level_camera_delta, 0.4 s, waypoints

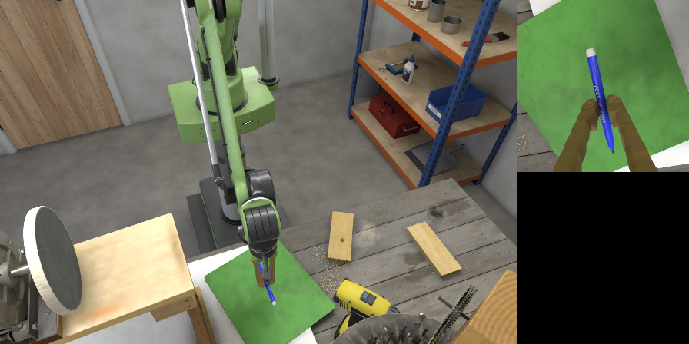R -39 969 516, -1 100 0, -95 -1 -32, 10. Camera 1061, -4 72 69, 100 6 0

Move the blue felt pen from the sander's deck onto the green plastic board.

R501510501500500500497
